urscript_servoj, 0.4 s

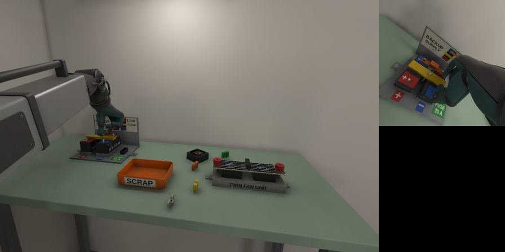R joints -19 99 177 -6 -66 16, 759 252 918, -5 5 -100, 99 10 -5, 6, tips 17 28 103, 18 65 104, 7 34 80, -9 30 73, -17 31 64. Torso joints 515. Base. Camera 172 -242 1157, 92 27 -27, 29 -96 2
servoj([-0.3398, 1.7359, 0.177, -0.1033, -1.1462, 0.2728])
rq_move(239)
set_thumb([0.017, 0.028, 0.103])
set_index([0.018, 0.065, 0.104])
set_middle([0.007, 0.034, 0.080])
set_ring([-0.009, 0.030, 0.073])
set_little([-0.017, 0.031, 0.064])
set_torso([0.515])
set_base([0.000, 0.000, 0.0000])

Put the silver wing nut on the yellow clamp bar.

servoj([-0.3290, 1.7468, 0.090, -0.3395, -1.0554, 0.6266])
rq_move(242)
set_thumb([0.017, 0.031, 0.103])
set_index([0.018, 0.061, 0.104])
set_middle([0.006, 0.036, 0.085])
set_ring([-0.009, 0.031, 0.075])
set_little([-0.017, 0.032, 0.069])
set_base([0.000, 0.000, 0.0001])
